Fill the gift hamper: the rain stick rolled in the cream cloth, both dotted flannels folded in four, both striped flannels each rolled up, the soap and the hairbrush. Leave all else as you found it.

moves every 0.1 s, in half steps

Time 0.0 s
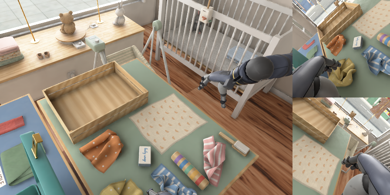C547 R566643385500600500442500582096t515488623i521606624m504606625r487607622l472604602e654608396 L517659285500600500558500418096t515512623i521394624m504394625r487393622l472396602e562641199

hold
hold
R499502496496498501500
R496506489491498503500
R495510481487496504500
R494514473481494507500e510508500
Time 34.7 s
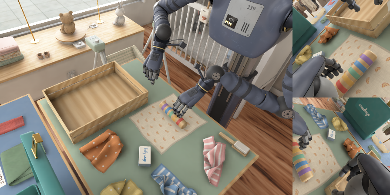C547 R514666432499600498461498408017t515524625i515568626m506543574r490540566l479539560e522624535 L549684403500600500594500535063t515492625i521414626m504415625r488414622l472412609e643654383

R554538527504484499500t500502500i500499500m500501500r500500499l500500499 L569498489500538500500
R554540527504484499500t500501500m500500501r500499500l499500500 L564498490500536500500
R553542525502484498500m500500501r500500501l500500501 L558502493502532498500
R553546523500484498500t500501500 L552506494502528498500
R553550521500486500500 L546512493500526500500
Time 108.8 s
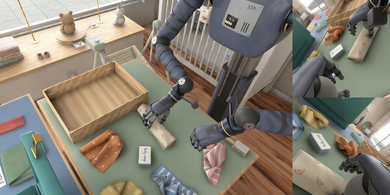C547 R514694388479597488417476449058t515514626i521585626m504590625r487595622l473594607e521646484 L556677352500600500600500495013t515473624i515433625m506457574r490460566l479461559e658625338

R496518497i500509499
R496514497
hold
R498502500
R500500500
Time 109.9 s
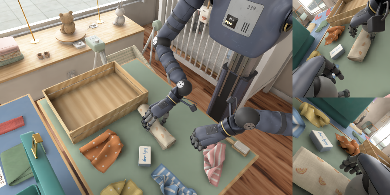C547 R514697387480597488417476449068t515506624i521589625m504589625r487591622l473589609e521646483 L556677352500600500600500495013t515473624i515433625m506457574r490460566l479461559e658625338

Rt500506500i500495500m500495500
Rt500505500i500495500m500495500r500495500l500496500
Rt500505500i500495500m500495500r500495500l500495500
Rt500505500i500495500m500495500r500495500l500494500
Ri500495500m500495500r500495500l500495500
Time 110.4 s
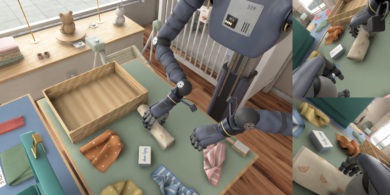C547 R514697387480597488417476449054t516513624i521582625m504582625r487584622l473582609e521646483 L556677352500600500600500495013t515473624i515433625m506457574r490460566l479461559e658625338

Rt499504500i500495500m500495500r500495500l500495500
Rt499504500i500495500m500495500r500495500l500495500
Ri500495500m500495500r500495500l500495500
Rt500504500i500495500m500495500r500495500l500495500
Ri500494500m500494500r500495500l500495500
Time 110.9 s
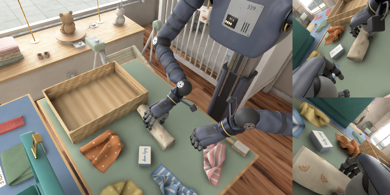C547 R514697387479597488417476449044t515516624i521575626m504575626r487576622l472573609e521646483 L556677352500600500600500495013t515473624i515433625m506457574r490460566l479461559e658625338

Rr500495500l500495500
Rt500501500i500493499m500493499r500494500l500495500
Rt500501500i500492499m500493499r500494500l500495500
Rm500493499r500494500l500495500
Rt500503500i500494500m500494500r500494500l500495500
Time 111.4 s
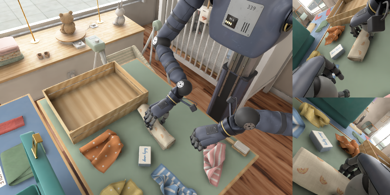C547 R514697387479597488417476449044t515511625i521570626m504570626r487568622l472565609e521646483 L556677352500600500600500495013t515473624i515433625m506457574r490460566l479461559e658625338

Rt500503500i500494500m500494500r500494499l500495500
Ri500493500m500493499r500493499l500495500
Ri500492499m500492499r500493499l500495500
Rt499504500i500491499m500492499l500495500
Ri500496499m500493499r501494500l501495500
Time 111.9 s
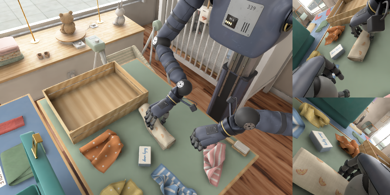C547 R514696387479597488417476449044t516506625i521565626m504564627r487562622l472557609e521646483 L556677352500600500600500495013t515473624i515433625m506457574r490460566l479461559e658625338

Rt499510500i500495499m500497499r501494500l501502500
Rt500518499i500492498m500496498
Rt500525498i499489497m501495497r500495498
Rt500525497m501494497r500494497
Rt500525497i500488496m500493497l500499500
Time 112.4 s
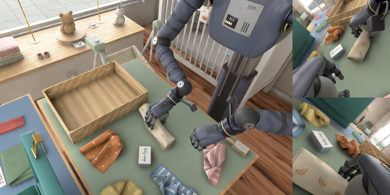C547 R514696387480597488417476449043t516506624i521564626m504563626r487561623l473559609e521646483 L556677352500600500600500495013t515473624i515433625m506457574r490460566l479461559e658625338

Rr501495498
Rt500526497i500487496
hold
hold
R502496500
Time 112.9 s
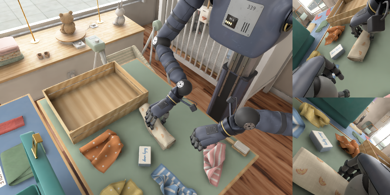C547 R514696387480597488417476449042t517506624i521564626m503563626r487561622l473558609e521646483 L556677352500600500600500495013t515473624i515433625m506457574r490460566l479461559e658625338

R502490502
R504480503
R504472503
R504464503
R502458502e488494498
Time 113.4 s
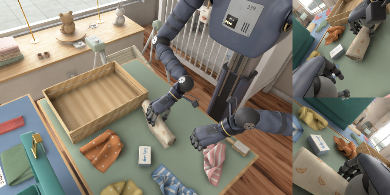C547 R515690388480597488417476449042t517506624i521564626m503563626r487561622l473558609e521646484 L556677352500600500600500495013t515473624i515433625m506457574r490460566l479461559e658625338

R502454502e487492496
R500452502e487494496
R495444503e486492498
R493436507e482490497
R488426510502498498500e478484500
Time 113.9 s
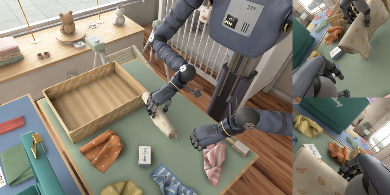C547 R514675389480597488417476449042t517506624i521564626m503562626r487561622l473558609e517643484 L556677352500600500600500495013t515473624i515433625m506457574r490460566l479461559e658625338

R483422515e471482501
R479424519503498496500
R474434520503496496500
R472452524
R469470527500496498500
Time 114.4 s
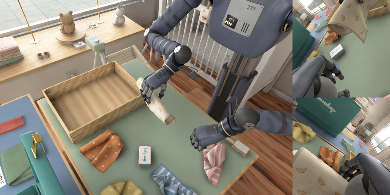C547 R507659394482598489418479447042t517506624i521564626m503563626r487561622l473558609e510638486 L556677352500600500600500495013t515473624i515433625m506457574r490460566l479461559e658625338

R465484531
R457490538502496498500
R448492544502496498500e472462562
R441494551500496498500e470452572
R436494556500496498500
